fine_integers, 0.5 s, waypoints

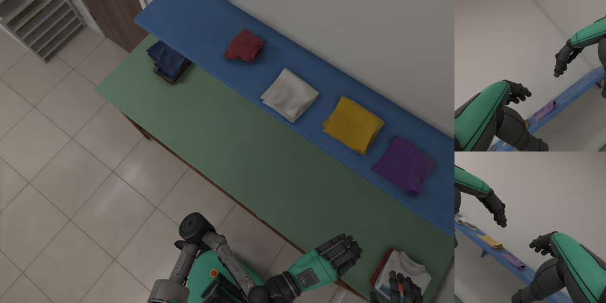R 464 -150 522, 75 30 -59, 55 22 81, 89, tips 15 -5 125, 21 99 126, 4 99 126, -12 99 121, -28 99 105. L 463 -24 523, 75 -31 -59, -54 23 -81, 89, tips 15 6 124, 21 -99 126, 4 -98 126, -12 -100 122, -28 -100 105. Base. Camera 356 237 1219, 21 16 -96, 60 -80 0
46444,-15008,52180,13564,20110,10191,8926,1516,-521,12470,2135,9943,12580,389,9866,12570,-1232,9900,12114,-2797,9896,10522,46279,-2351,52322,-13466,20149,-10208,8924,1475,559,12432,2140,-9881,12555,392,-9850,12580,-1250,-9970,12205,-2772,-9956,10475,0,0,0

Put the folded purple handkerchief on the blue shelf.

46651,-15014,52081,13580,20124,10180,8914,1524,-511,12474,2128,9938,12582,394,9886,12569,-1227,9912,12110,-2764,9952,10528,46483,-2356,52226,-13480,20163,-10199,8916,1483,551,12435,2134,-9876,12558,397,-9870,12579,-1245,-9991,12202,-2764,-9962,10472,53,0,1
